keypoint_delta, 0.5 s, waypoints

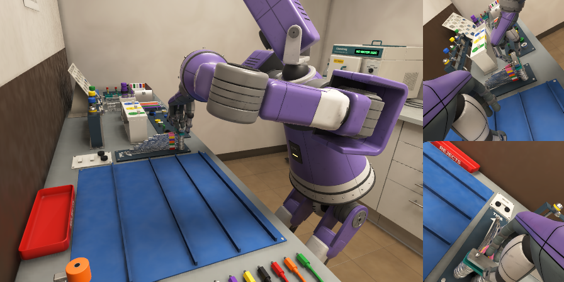R -124 354 1065, 0 100 1, -91 0 -41, 17, tips 14 31 125, 23 63 125, 5 62 126, -10 43 55. L -84 285 837, 0 100 0, 61 0 -79, 31, tips 15 -24 125, 24 -70 126, 7 -70 126, -10 -41 66. Base. Camera 462, 1 37 93, 100 -3 0

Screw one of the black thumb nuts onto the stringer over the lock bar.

R419492473515501507484501493t501491500i500509501m500508500r500497508 L500500500503500496497500504t500500500i500500500m500500500r500500500 B500500500
